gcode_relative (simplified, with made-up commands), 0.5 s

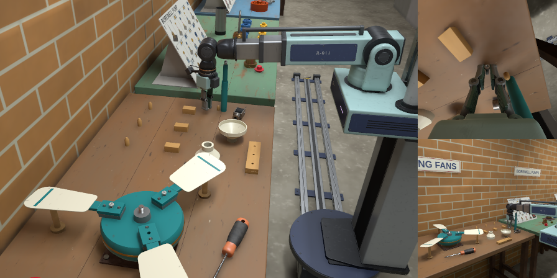R 628 1 901, 0 0 -100, -51 -86 0, 11. Base. Camera 449 1321 1601, 11 -83 -54, -99 -14 2

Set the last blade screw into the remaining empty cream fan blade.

G91 G1 X-4.6 Y8.1 Z-19.2 A0.0 B0.0 C0.0 S0.0
